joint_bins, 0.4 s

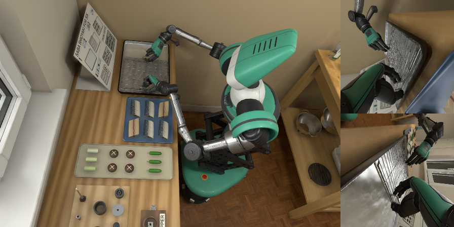R joints 9 51 21 97 94 -72 -111, 531 -421 35, 71 -4 -70, 4 100 -1, 18, tips 15 30 124, 24 63 125, 6 64 125, -10 41 60, -22 40 56. L joints 57 5 -60 96 24 -59 -36, 539 -174 34, 71 -2 -71, 3 100 -1, 22, tips 15 -29 124, 23 -66 125, 6 -66 125, -10 -40 66, -21 -39 59. Torso joints 184. Base. Camera 559 724 1191, -12 -53 -84, -99 3 12

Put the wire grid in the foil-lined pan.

128 131 132 133 130 125 134 60 128 128 128 128 129 128 128 128 128 128 128 131 128 127 129 131 127 130 133 130 121 129 70 128 128 128 129 128 128 128 128 128 128 128 128 128 128 128 128 128 128 128
